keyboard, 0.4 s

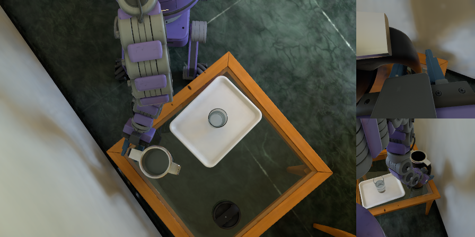R -171 1599 28, -32 62 -72, -91 0 41, 38. Base. Camera 2187, -1 100 9, 100 1 0

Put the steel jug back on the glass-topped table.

> d14 r15 w33
